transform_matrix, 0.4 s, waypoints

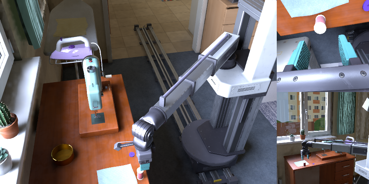R 650 527 113, 0 0 -100, -1 -100 0, 60. Camera 795 1165 1016, -15 -76 -63, -98 21 -1
matrix: 1.000 -0.009 0.002 0.650 -0.009 -1.000 0.002 0.527 0.002 -0.002 -1.000 0.113; gripper: 0.060

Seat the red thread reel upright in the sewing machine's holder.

matrix: 1.000 -0.009 0.002 0.662 -0.009 -1.000 0.002 0.532 0.002 -0.002 -1.000 0.112
